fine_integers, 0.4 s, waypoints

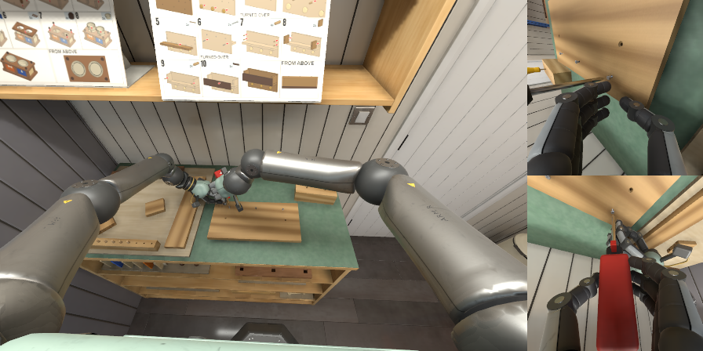R 603 173 1069, 54 36 -76, -58 81 -2, 35, tips 0 -26 144, 23 27 146, 0 27 147, -23 26 146. L 635 214 929, 4 -70 -71, -4 71 -70, 13, tips 0 16 144, 23 -15 146, 0 -15 147, -23 -15 146. Base. Head 2 47. Camera 135 5 1641, 68 3 -73, 4 -100 0
60253,17344,106868,-7560,23312,2519,3511,0,-2629,14442,2303,2696,14638,0,2652,14665,-2303,2618,14630,63495,21390,92852,-879,28861,-11816,1316,0,1565,14442,2303,-1489,14648,0,-1520,14690,-2303,-1508,14636,0,0,0,403,8200

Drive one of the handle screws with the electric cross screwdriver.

60363,17374,106437,-7563,23310,2526,2056,0,1283,12386,2303,216,13752,0,65,13678,-2303,142,13708,63260,21400,92214,-919,28923,-11811,2926,0,3164,14875,2303,-1549,14669,0,-1561,14637,-2303,-1542,14648,-2,6,-3,378,8202
